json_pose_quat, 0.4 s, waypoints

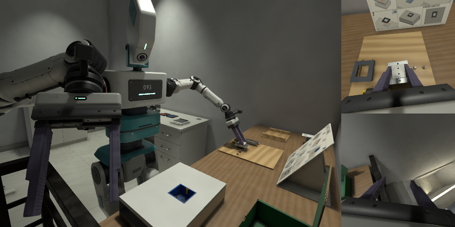R 553 -456 1119, 56 -32 -76, -50 -87 0, 88. L 410 633 865, 56 6 -83, 10 -99 0, 47. Base. Camera 784 -521 1296, -66 72 -23, 73 68 4
{"right": {"position": [0.553, -0.456, 1.119], "rotation": [0.090, 0.908, -0.242, 0.331], "gripper": 0.088}, "left": {"position": [0.410, 0.633, 0.865], "rotation": [0.015, -0.954, -0.049, -0.294], "gripper": 0.047}, "base": [0.000, 0.000, 0.000]}

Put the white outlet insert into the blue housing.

{"right": {"position": [0.553, -0.457, 1.119]}, "left": {"position": [0.436, 0.566, 0.909], "rotation": [-0.011, -0.955, 0.037, -0.294], "gripper": 0.037}}
